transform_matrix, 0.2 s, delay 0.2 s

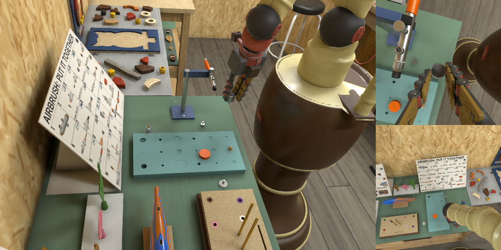R 368 108 143, 3 -24 -97, -94 -33 5, 28. Base. Camera 634 854 713, -13 -72 -68, -99 9 10
matrix: 0.329 -0.944 0.031 0.368 -0.915 -0.327 -0.235 0.108 0.232 0.049 -0.971 0.143; gripper: 0.028
base: 0.000 0.000 0.000

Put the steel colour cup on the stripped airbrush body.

matrix: 0.167 -0.986 -0.005 0.396 -0.958 -0.161 -0.239 0.101 0.235 0.045 -0.971 0.230; gripper: 0.022
